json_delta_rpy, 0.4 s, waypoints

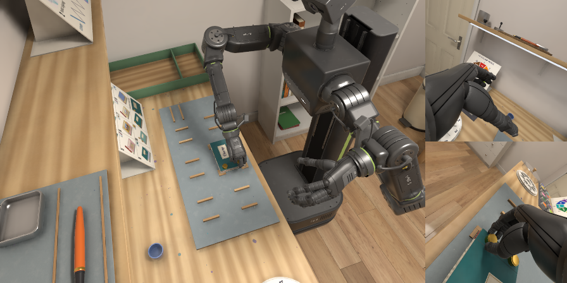R 406 121 43, 1 -1 -100, -5 100 -1, 13, tips 14 26 105, 20 51 106, 5 52 105, -8 34 49, -18 35 44. L 397 454 410, 72 -56 -41, -64 -76 -8, 81, tips 13 10 103, 18 -89 104, 3 -90 105, -11 -90 102, -24 -88 86. Base. Camera 637 735 946, -14 -63 -76, -95 30 -7

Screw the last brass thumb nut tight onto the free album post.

{"right": {"position": {"x": -0.9, "y": -0.2, "z": 0.4}, "rotation": {"roll": 0.6, "pitch": 0.3, "yaw": -27.7}, "grip": 0.00, "thumb": {"thumb_x": 0.0, "thumb_y": 15.0, "thumb_z": -5.0}, "index": {"index_x": -1.8, "index_y": -8.6, "index_z": -3.0}, "middle": {"middle_x": -0.1, "middle_y": -5.0, "middle_z": -1.9}, "ring": {"ring_x": 0.0, "ring_y": 0.8, "ring_z": -1.1}, "little": {"little_x": 0.1, "little_y": 0.6, "little_z": -1.3}}, "left": {"position": {"x": 0.4, "y": 0.5, "z": -0.3}, "rotation": {"roll": -0.1, "pitch": 0.0, "yaw": 0.0}, "thumb": {"thumb_x": -0.1, "thumb_y": 0.0, "thumb_z": 0.0}, "ring": {"ring_x": 0.0, "ring_y": -0.1, "ring_z": 0.0}}}
